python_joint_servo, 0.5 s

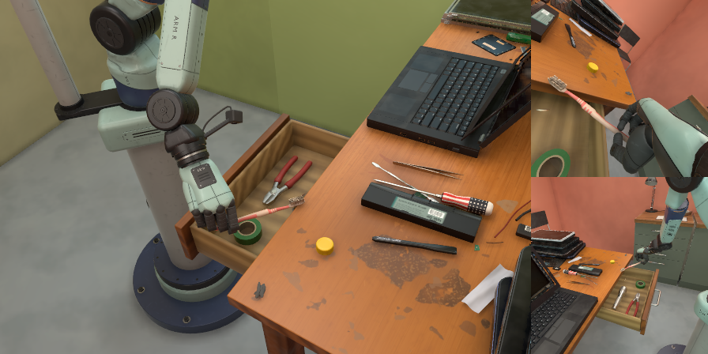R joints 36 43 -48 124 -40 -32 57, 148 -477 766, 2 -14 -99, 27 -95 14, 0, tips 19 36 107, 19 55 108, 6 45 63, -10 43 56, -22 41 51. Camera 173 -1063 1447, 7 71 -70, 98 -20 -10
arm.servo_j([0.626, 0.758, -0.832, 2.172, -0.695, -0.564, 0.993])
arm.gripper.move(0.000)
arm.move_thumb(0.019, 0.036, 0.107)
arm.move_index(0.019, 0.055, 0.108)
arm.move_middle(0.006, 0.045, 0.063)
arm.move_ring(-0.010, 0.043, 0.056)
arm.move_little(-0.022, 0.041, 0.051)

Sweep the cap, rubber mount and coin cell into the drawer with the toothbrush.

arm.servo_j([0.602, 0.749, -0.843, 2.201, -0.678, -0.565, 0.976])
arm.move_thumb(0.021, 0.055, 0.094)
arm.move_index(0.022, 0.038, 0.095)
arm.move_ring(-0.010, 0.042, 0.057)
